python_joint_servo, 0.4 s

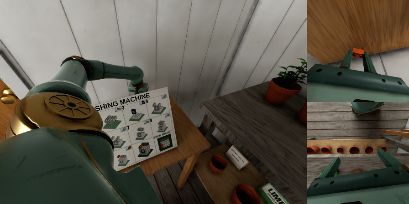R joints 109 53 -94 118 -119 110 -151, 431 -227 1017, 0 0 -100, 0 100 0, 110. L joints 58 80 -75 72 96 -60 58, 433 650 809, 20 18 -96, -69 72 0, 30. Torso joints 305. Base. Head 55 42. Camera 128 69 1348, 43 61 -67, 82 -57 0
right.servo_j([1.896, 0.930, -1.647, 2.058, -2.068, 1.925, -2.640])
right.gripper.move(0.110)
left.servo_j([1.009, 1.394, -1.311, 1.264, 1.678, -1.051, 1.005])
left.gripper.move(0.030)
torso.move(0.305)
base.move(0.000, 0.000, 0.000)
head.move(0.959, 0.732)

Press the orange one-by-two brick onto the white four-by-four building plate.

right.servo_j([1.892, 0.929, -1.648, 2.057, -2.070, 1.922, -2.639])
left.servo_j([0.968, 1.769, -1.389, 1.681, 1.804, -0.864, 0.485])
left.gripper.move(0.020)
torso.move(0.306)
